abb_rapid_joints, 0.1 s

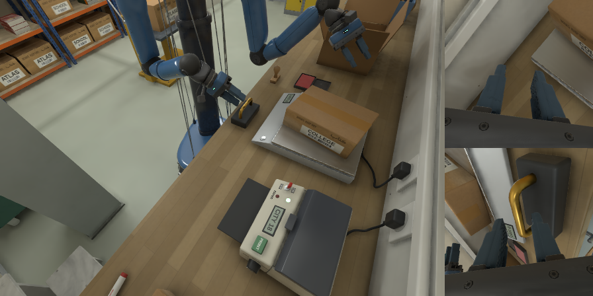R joints -34 -11 129 25 -70 -107, 380 92 88, 35 72 -60, -43 -44 -79, 34. L joints 48 5 138 19 -90 119, 437 510 210, 74 35 -58, -9 -80 -59, 35. Torso joints 664. Camera 994 -86 620, -60 9 -80, 22 97 -5
T_ROB_R: MoveAbsJ [-33.6,-11.0,128.9,25.4,-70.4,-107.4], vmax, fine, tool0;
T_ROB_R: g_MoveTo 33.9;
T_ROB_L: MoveAbsJ [48.4,4.6,137.7,18.7,-89.8,119.5], vmax, fine, tool0;
T_ROB_L: g_MoveTo 34.9;
Set_torso [664.3];

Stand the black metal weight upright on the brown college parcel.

T_ROB_R: MoveAbsJ [-36.1,-9.0,123.8,23.8,-66.5,-106.4], vmax, fine, tool0;
T_ROB_L: MoveAbsJ [48.4,4.5,137.8,18.7,-89.8,119.5], vmax, fine, tool0;
